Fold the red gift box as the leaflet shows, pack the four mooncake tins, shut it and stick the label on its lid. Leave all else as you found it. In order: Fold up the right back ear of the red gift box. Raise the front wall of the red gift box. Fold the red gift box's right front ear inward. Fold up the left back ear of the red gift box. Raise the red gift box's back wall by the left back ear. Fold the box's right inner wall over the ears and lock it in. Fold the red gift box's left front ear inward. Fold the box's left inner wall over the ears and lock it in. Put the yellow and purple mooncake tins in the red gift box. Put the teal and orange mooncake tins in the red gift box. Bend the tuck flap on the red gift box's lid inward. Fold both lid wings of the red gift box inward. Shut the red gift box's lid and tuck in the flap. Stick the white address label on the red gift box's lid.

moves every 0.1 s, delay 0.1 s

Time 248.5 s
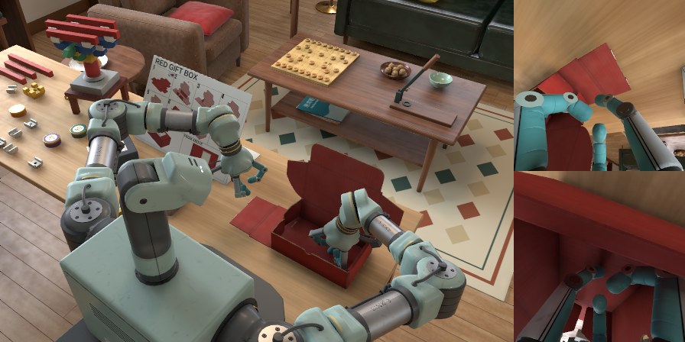C542 R554767458486596523425505434009t500501646i516510608m484510609e587697379 L496744493527596493424526560015t500506649i518490615m482490615e411682492

Lt500570500i543475534m457475534
Lt500555496i546473518m454474518
Rt500480508
Lt500516494i514492498
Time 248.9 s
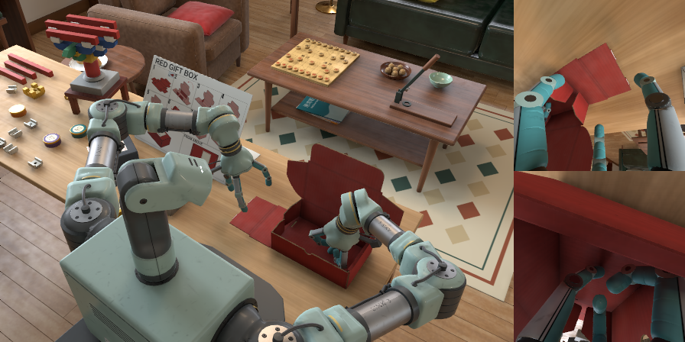C542 R554767458486596523425505434009t500501646i516510608m484510609e587697379 L496744493527596493424526560135t500574650i567461648m434462648e411682492

Lm495497498
Lt500506497i502499499
Rt500481508 Lt500495502i498501501m501501501
Lt500466510i487506506m513507506
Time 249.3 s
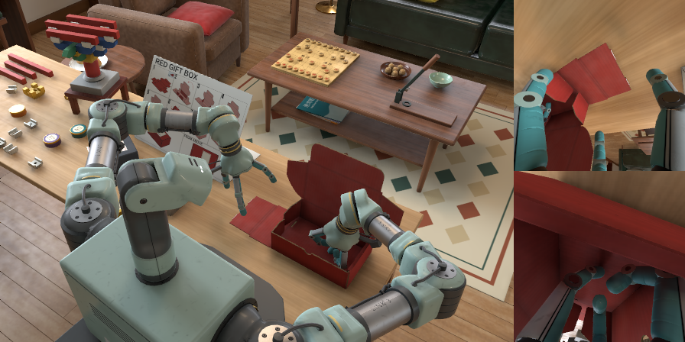C542 R554767458486596523425505434009t500500645i516510608m484510609e587697380 L496744493527596493424526560142t500581647i570459647m430459647e411682492

Lt500433508i466517510m533520510
Rt500482509 Lt500411492i455522509m544526509
Lt500416474i456522504m542525504
Lt500447476i472514500m527516500
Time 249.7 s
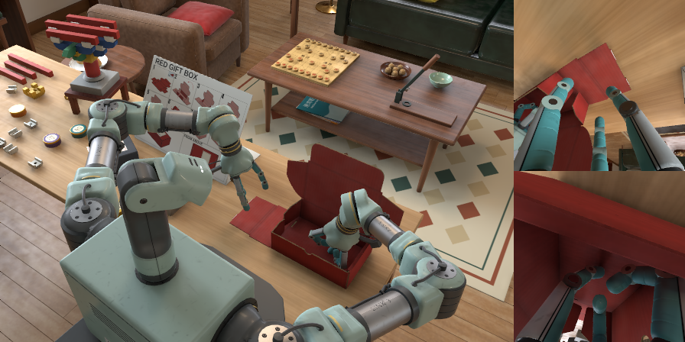C542 R554767458486596523425505434010t500501645i516510608m484510609e587697379 L496744493527596493424526560039t500492647i531478657m468482657e411682492

Lm513508499
Lt500495496i494503498m505503499
Lt500507505i489508491m512507491
Lt500520512i495506476m507504476
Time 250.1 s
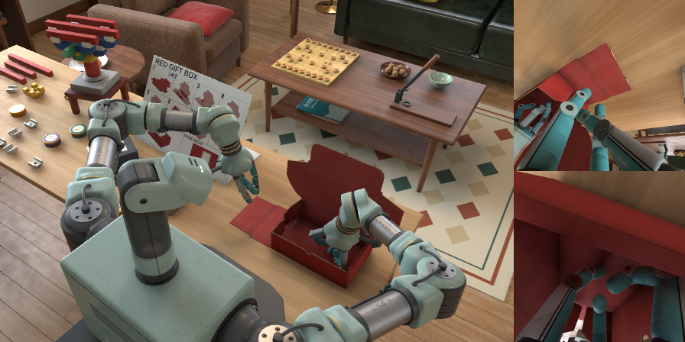C542 R554767458486596523425505434010t500501646i516510608m484510609e587697379 L496744493527596493424526560028t500470633i514488654m484491655e411682492

Lt500527514i498505460m501500459
Lt500520509i505500463m494496464
Lt500519508i506496473
Rt500481509 Lt500512505i502496488m499497486
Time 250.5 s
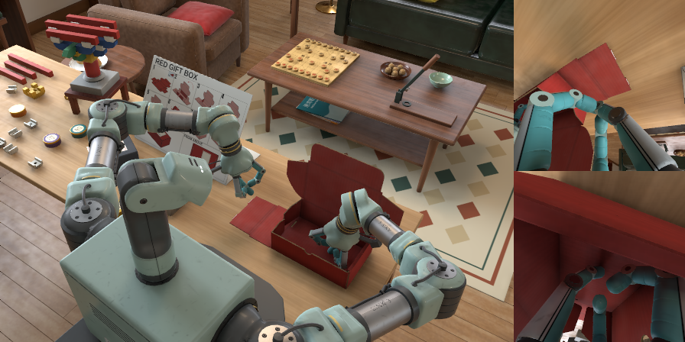C542 R554767458486596523425505434010t500501646i516510608m484510609e587697379 L496744493527596493424526560008t500494645i513493613m486493614e411682492

Lt500506502i504497497m498498494
Lt500503501i502499498
Rt500480509 L508501497502501498500
L521503493506504494500t500501500
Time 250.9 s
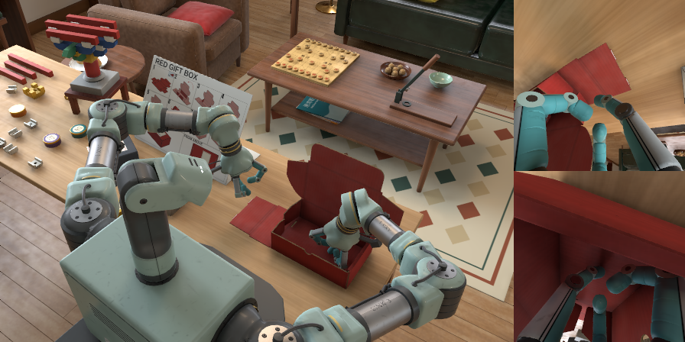C542 R554766458486596523425505434010t500501646i516510608m484510609e587697379 L497744493527596493424526560009t500500647i516491609m484491608e411682492

L534506488509506490500
Rt500479508 L541507486511508487500e517510502
L541510489511508487500e519514501
Rt500478508 L539514495509507489500e520515501
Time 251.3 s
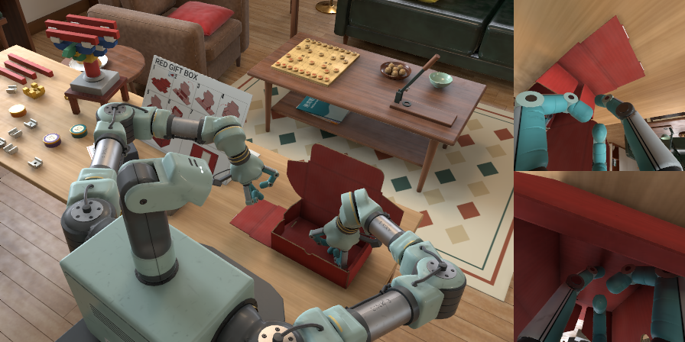C542 R554767458486596523425505434010t500501646i516510608m484510609e587697379 L509747489540592501433528569009t500500647i516491609m484491608e416685493

Rt500479508 L536519500508507491500
L535522504507506492500
L532518499505502496500
Rt500481508 L527509489501494501500
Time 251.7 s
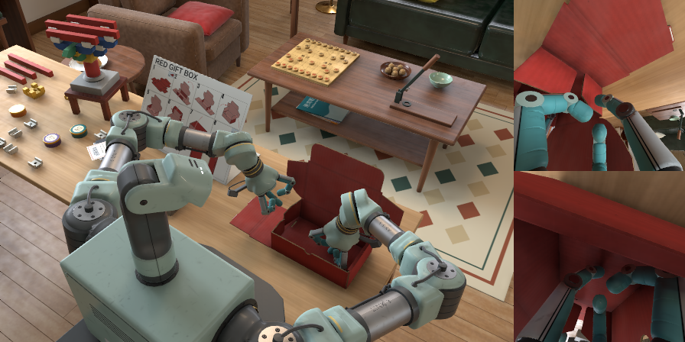C542 R554767458486596523425505434009t500500646i516510608m484510609e587697380 L522753490548587505441528576009t500500647i516491609m484491608e424692492

Rt500480509 L521502481501489504500
L517499481504489504500
L518499484509495503500
L522499488512503502500
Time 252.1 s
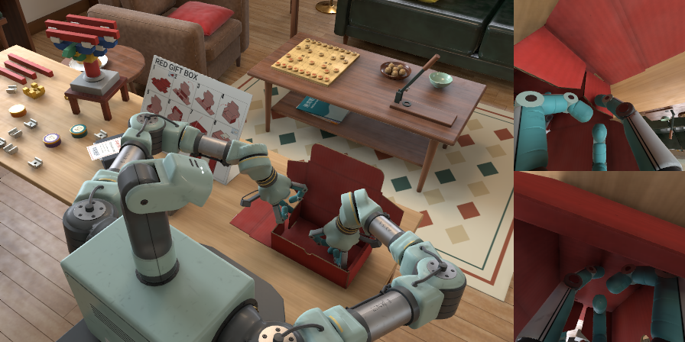C542 R554767458486596523425505434009t500500646i516510608m484510609e587697380 L528754484544589514432522570009t500500647i516491609m484491608e435691492

Rt500481508 L526500491514508500500
L528501496516509497500
L525501500516509495500
Rt500482509 L520501503515508496500t500499499
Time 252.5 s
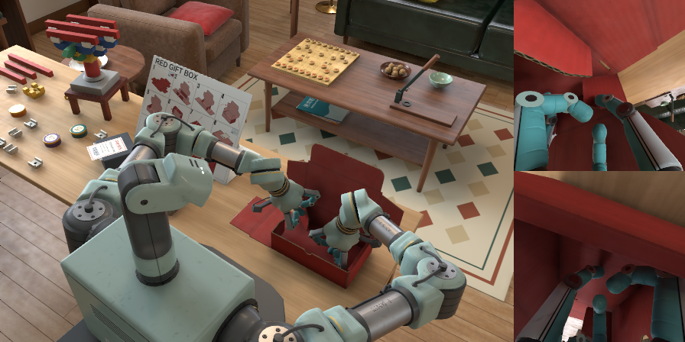C542 R554767458486596523425505434009t500500645i516510608m484510609e587697380 L537754482547584525439511579009t500501647i516491609m484491608e444691490

L514501505513508497500e512499497
L511501506513508498500e508499498
L509500505510507498500
Rt500481508 L505500503
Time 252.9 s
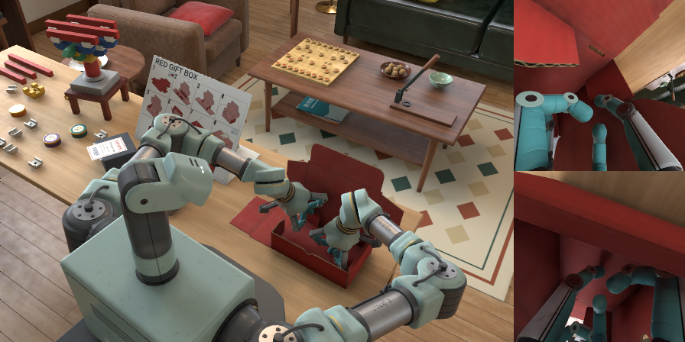C542 R554766458486596523425506434009t500500647i516510608m484510609e587697380 L542755484553578533447500585009t500499646i516491609m484491608e447691489

Rt500481508
L501500501501500500500
L499499499498498500500t500501501
L496499497494496501500
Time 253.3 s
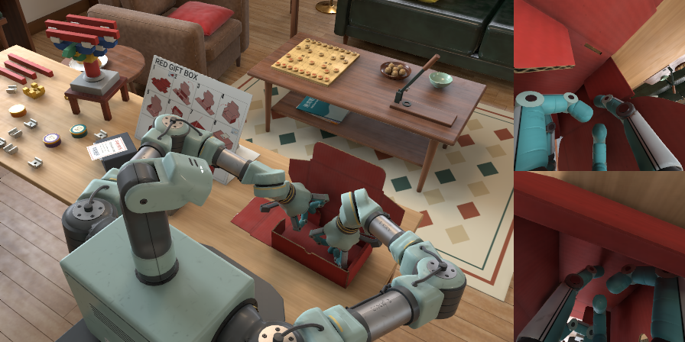C542 R554766458487596523425506434009t500500647i516510608m484510609e587697380 L542755484554577534448499586009t500499646i516491609m484491608e448691489

L492498495490493501500
L489498494488492502500t500501501
Rt500482507 L485498495486492503500
L479498497484492505500
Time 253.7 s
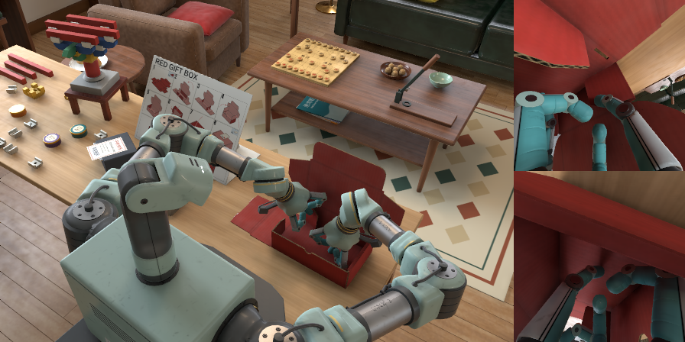C542 R554766458486596523425506434009t500500647i516510608m484510609e587697380 L539754482549583528441508581009t500500647i516491609m484491608e446691490

L474496500483492505500
L470492503484490504500
R500509498 L465484506485491503500e467489506
L458476508485493504500e460483506
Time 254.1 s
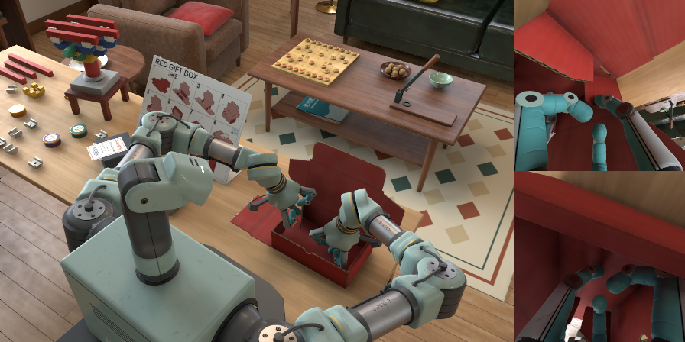C542 R554767458486596523425506434009t500500646i516510608m484510609e587697380 L529752483542589516432519571009t500500647i516491609m484491608e437690491

Rt500483507 L454474510486496505500e456480505
L452481512487497506500
Rt500484507 L454489513489498507500
L455494513490498507500
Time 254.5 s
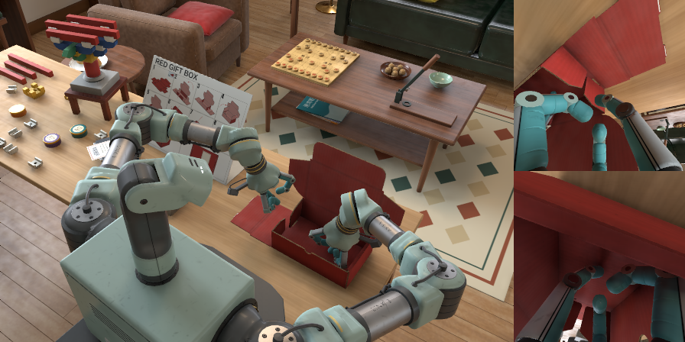C542 R554767458487596523425506434010t500499646i516510608m484510609e587697379 L513746487536593504428525564009t500500647i516491609m484491608e423684493

L455495514491497507500
Rt500485508 L454495514491497507500
L462496511492497506500
L477497507
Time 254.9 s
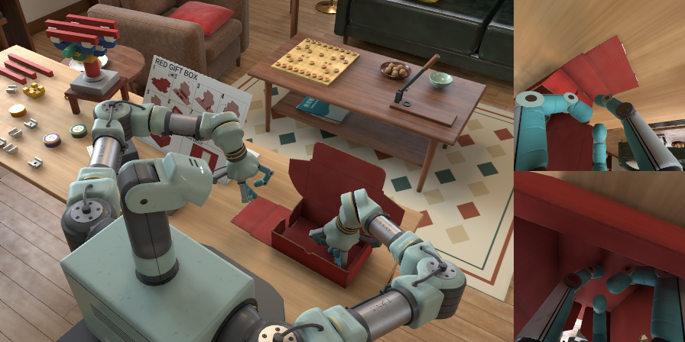C542 R554767458487596523425506434009t500500646i516510608m484510609e587697379 L498744491529596495424526559009t500500647i516491609m484491608e411682492

Rt500485507
hold
hold
Rt500485507
Lt500512504i503498511m497498511
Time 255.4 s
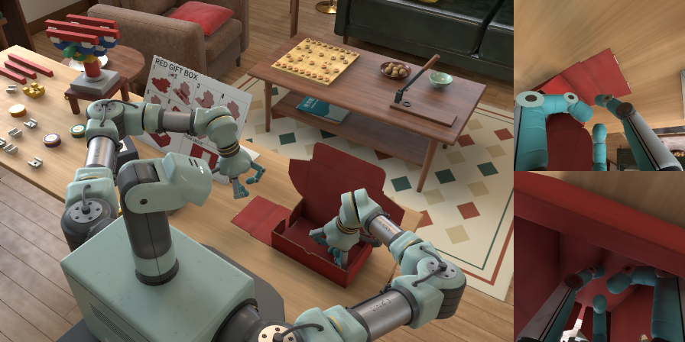C542 R554766458487596523425506434009t500500646i516510608m484510609e587697379 L495744492527596493423526558009t500500647i516491609m484491608e409682492

Lt500535508i517490531m482490531
Lt500558506i540476538m459477538
Lt500564498i549471527m451472527
Li536479510m464479510
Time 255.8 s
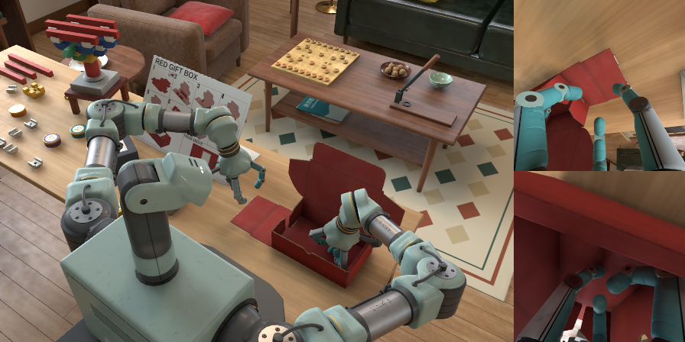C542 R554766458487596523425506434009t500500646i516510608m484510609e587697379 L495744492527596494423526558097t500554655i550471648m450471648e409682492

hold
Lt500512495i508496498m492495498
Rt500486507
Lt500501497i498501499m502501499
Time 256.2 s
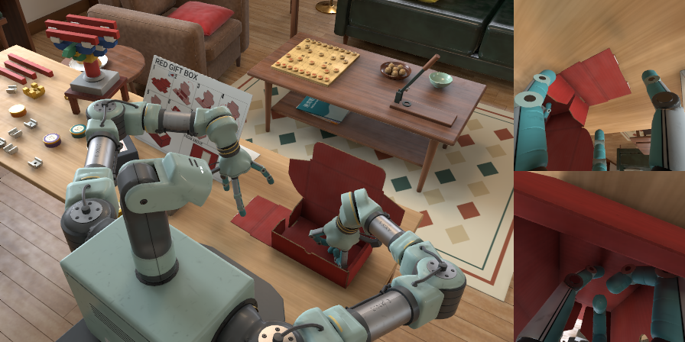C542 R554766458487596523425506434009t500500646i516510608m484510609e587697379 L495744492527596494423526558142t500580648i570460647m430460647e409682492

L501500500t500489499i491505500m510505500
L501501501t500486500i490505500m510506500
L501502502499500501500t500488500i491505500m509505500
Lt500493499i491505499m509505499
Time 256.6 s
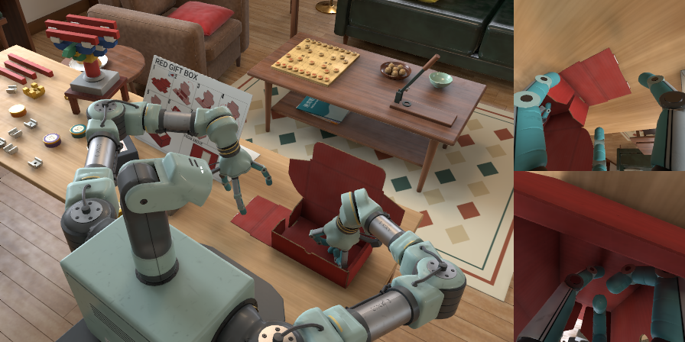C542 R554766458487596524425506434010t500501646i516510608m484510609e587697379 L496745493527596493423526558120t500567647i560465647m441466647e410682492

L501501502t500496500i491505500m509505500
L501501501t500496500i491505500m509506500
Rt500485507 L501502502499501500500t500494500i490506500m510506500
Lt500493500i490506500m510506500
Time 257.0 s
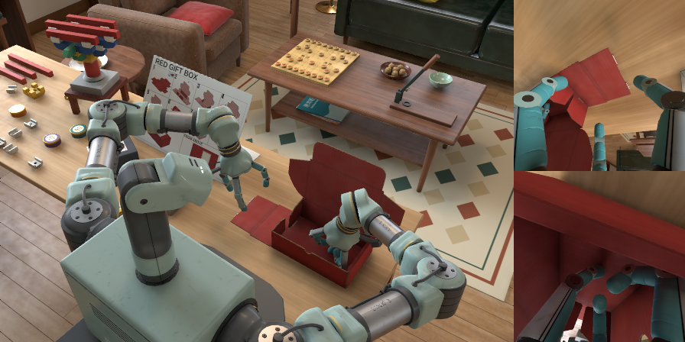C542 R554766458487596524425506434010t500501646i516510608m484510609e587697379 L496745493526596492423526558100t500561647i549472647m451472647e410682492

L501501502t500492500i490506500m510506500
L501501501499500501500t500492500i490506497m510506496
Rt500484506 L501502502t500492500i490506492m510506492
Lt500492500i490506489m511506488
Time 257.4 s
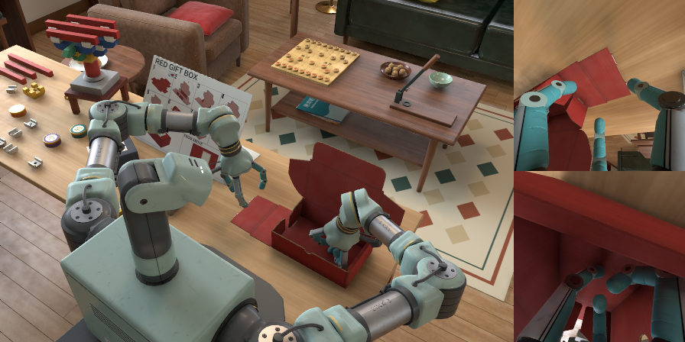C542 R554766458487596523425506434009t500501646i516510608m484510609e587697379 L496746494526596491423526558073t500552647i536479644m464480643e411683492

L501502502t500490496i490506488m510506489
Rt500486507 L501501501499500500500t500488492i491505492m508504493
L501501502t500488490i496502496m503502497
L501501502499500501500t500487489i497502499m502501499
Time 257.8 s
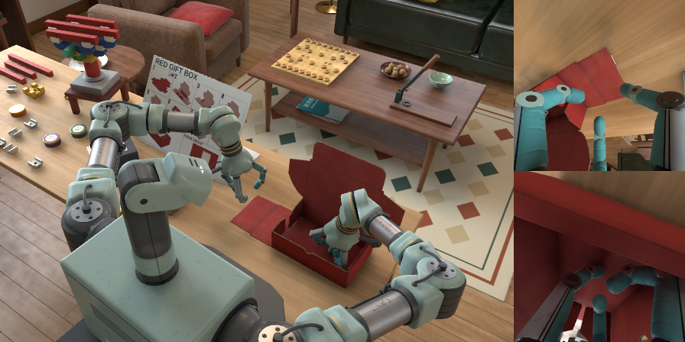C542 R554767458487596523425506434009t500500646i516510608m484510609e587697379 L496747495526596490423526558048t500538640i525485633m474485633e412683492

Rt500487507 L501501502t500490496i497502498m504502498
L501502501t500494501i489506495m512507495
L501501501499500500500t500504503i500500501m501500500
L501502501t500502497i502499502
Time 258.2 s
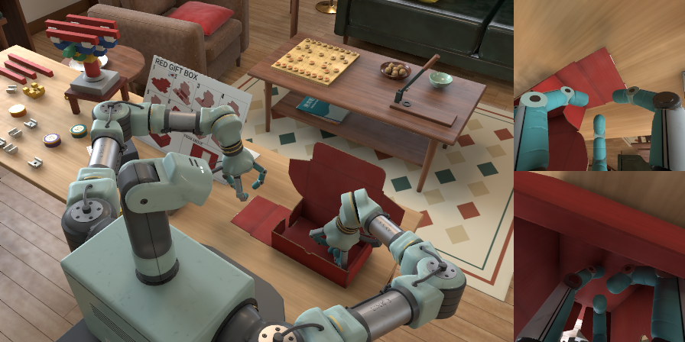C542 R554767458487596523425506434009t500500646i516510608m484510609e587697379 L496748495525596489423526558032t500529637i519489630m481489630e412683492

L501501502499500500500t500500496
L501501502t500497496
L501501502499500501500t500497498i495503497m505503497
Rt500487507 L501501501t500492497i487507492m513508493
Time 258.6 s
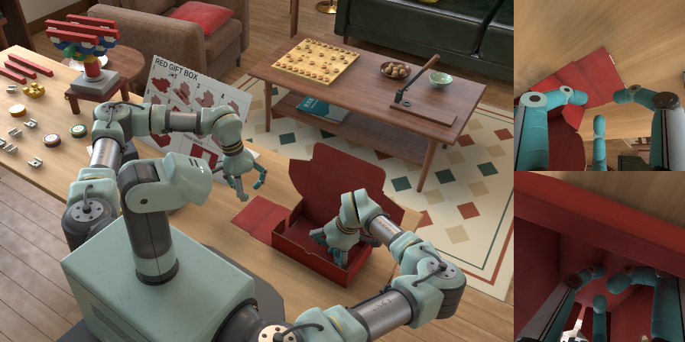C542 R554767458487596523425506434009t500500646i516510608m484510609e587697379 L497748496525596488423527558038t500529632i523487632m477487632e413684492

L501501501t500498500i500500499m500501500
L501501502t500501501i505497503m495497503
L501502502499500500500
Lm495497502
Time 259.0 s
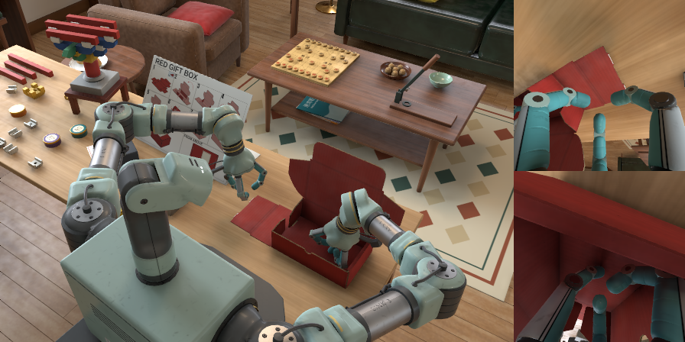C542 R554767458487596524425506434009t500501646i516510608m484510609e587697379 L497749497524596488423527557036t500527633i522487632m478487632e414684492

L501501501
L501501501499501501500
L501501502
L501502502
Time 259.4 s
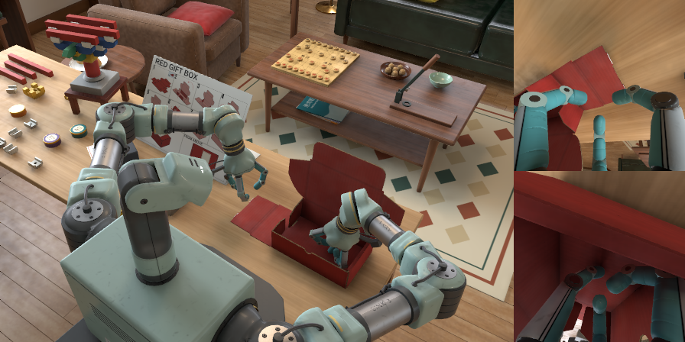C542 R554767458487596524425506434010t500501646i516510608m484510609e587697379 L497750497523596486423527558039t500528633i524486633m476486632e415685492

hold
L500502502
L500501502499500500500
L501501502
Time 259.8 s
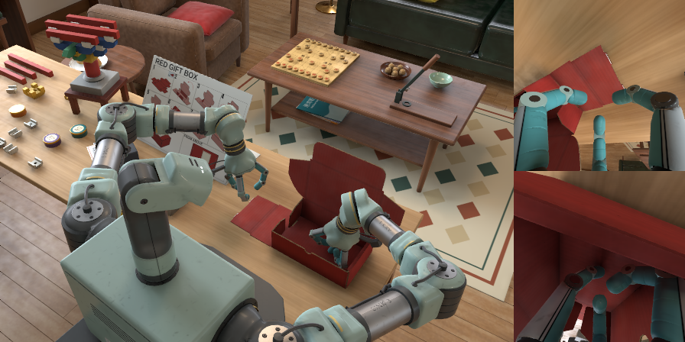C542 R554767458487596524425506434010t500501646i516510608m484510609e587697379 L497751498523596486423527558039t500528633i524486633m476486632e415685492

Rt500486507 L501501501499500501500
L501501501
L501502501499500501500
L501503502
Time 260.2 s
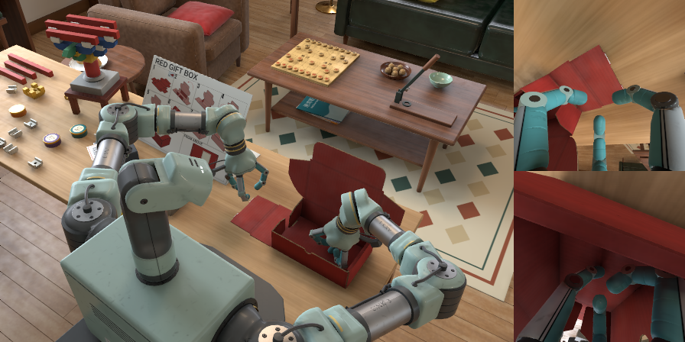C542 R554767458487596524425506434010t500501646i516510608m484510609e587697379 L497751499522596485423527557039t500528633i524486633m476486633e416685493

L501513501
L500524500
L500533499
L500533500
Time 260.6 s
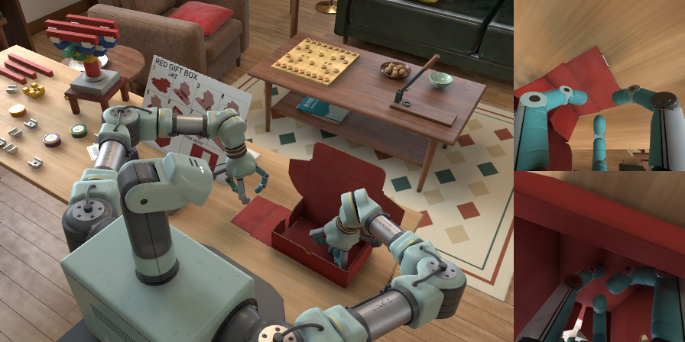C542 R554767458487596524425506434009t500501646i516510608m484510609e587697379 L497758499522596484423527557039t500528633i524486633m476486633e417689492

L500523499
L500512499
hold
hold
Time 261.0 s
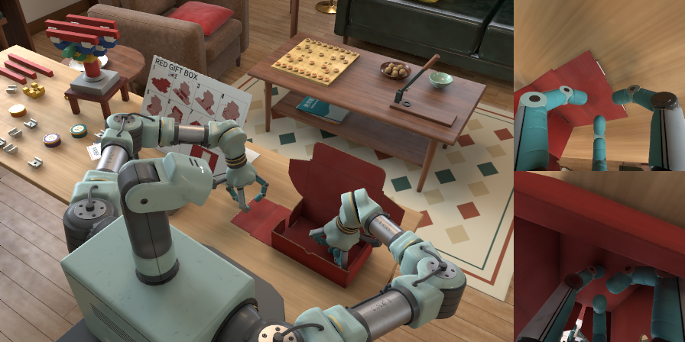C542 R554767458487596523425506434010t500501646i516510608m484510609e587697379 L497764499522596484423527557039t500528633i524486633m476486633e418692492

hold
L500503500
L500508501
L500510501
L500509500
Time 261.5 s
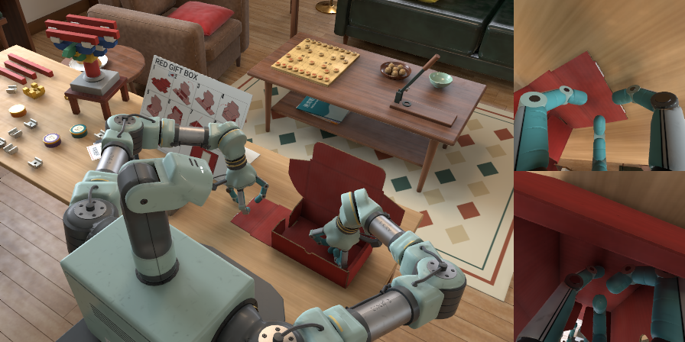C542 R554767458487596524425506434010t500501646i516510608m484510609e587697379 L497767500522596484423527557039t500528633i524486633m476486633e418694492

Rt500485507 L500507499
L501507499
L503505497
L506502495
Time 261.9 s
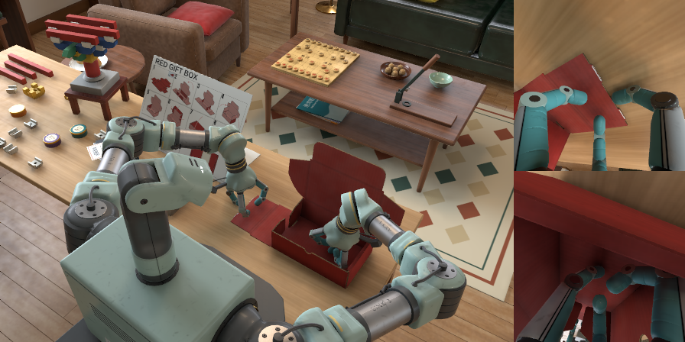C542 R554767458487596524425506434009t500501646i516510608m484510609e587697379 L497769500522596484423527557040t500528633i524486633m476486633e418695492

L509501493499500500500e508499500
L509500493
L507498495t500499500
L505496496t500497500
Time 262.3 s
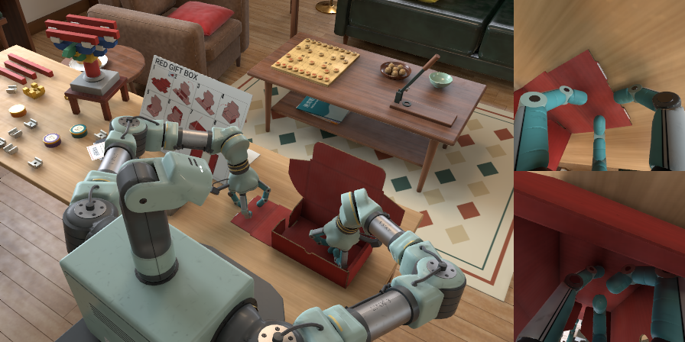C542 R554767458487596523425506434009t500501646i516510608m484510609e587697379 L499769498522596484422527557042t500532633i524486633m476486633e420694492

L504494496t500495499
L504493496t500494499
L504491496500500500500t500492498
L505489496501500501500t500491497
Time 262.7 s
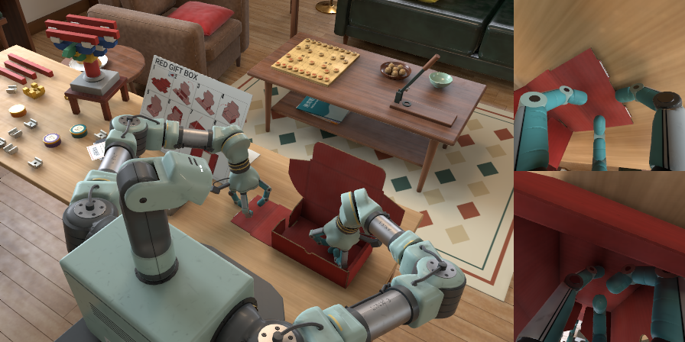C542 R554767458487596523425506434009t500501646i516510608m484510609e587697379 L500767498522596484422527557043t500533635i524486633m476486633e420693492

L506487495502500502500t500490496
L507486494503500504500t500489496
L509486493505500507500t500488495
L511486492506501509500t500488495
